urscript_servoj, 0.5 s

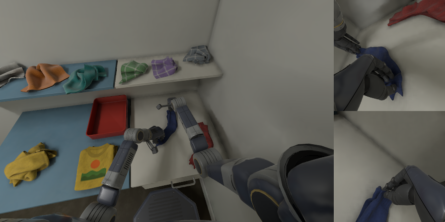R joints -8 31 -1 57 -7 -48 12, 647 -137 799, 7 0 -100, 100 0 7, 0, tips 15 43 125, 22 53 127, 2 49 126, -12 47 121, -27 49 109. L joints -10 10 -14 82 25 -59 -37, 442 -26 777, 1 -2 -100, -56 83 -2, 13, tips 15 -33 125, 21 -62 126, 4 -61 125, -12 -61 122, -28 -62 109. Torso joints 636. Base. Head -10 52. Camera 112 -18 1490, 60 -10 -79, -17 -98 0
servoj([-0.1314, 0.5473, -0.0180, 0.9947, -0.1284, -0.8348, 0.2013]) # right
rq_move(255) # right
set_thumb([0.015, 0.043, 0.125]) # right
set_index([0.022, 0.053, 0.127]) # right
set_middle([0.002, 0.049, 0.126]) # right
set_ring([-0.012, 0.047, 0.121]) # right
set_little([-0.027, 0.049, 0.109]) # right
servoj([-0.1821, 0.1692, -0.2501, 1.4269, 0.4282, -1.0283, -0.6503]) # left
rq_move(220) # left
set_thumb([0.015, -0.033, 0.125]) # left
set_index([0.021, -0.062, 0.126]) # left
set_middle([0.004, -0.061, 0.125]) # left
set_ring([-0.012, -0.061, 0.122]) # left
set_little([-0.028, -0.062, 0.109]) # left
set_torso([0.636])
set_base([0.000, 0.000, 0.0000])
set_head([-0.1741, 0.9064])

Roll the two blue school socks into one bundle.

servoj([-0.1315, 0.5483, -0.0180, 0.9937, -0.1285, -0.8352, 0.2014]) # right
set_thumb([0.021, 0.085, 0.100]) # right
set_index([0.018, 0.027, 0.114]) # right
set_middle([0.006, 0.036, 0.119]) # right
servoj([-0.1886, 0.1833, -0.2531, 1.4071, 0.4266, -1.0237, -0.6434]) # left
rq_move(255) # left
set_thumb([0.015, -0.042, 0.125]) # left
set_index([0.021, -0.052, 0.126]) # left
set_middle([0.004, -0.052, 0.125]) # left
set_ring([-0.012, -0.049, 0.122]) # left
set_little([-0.027, -0.052, 0.109]) # left
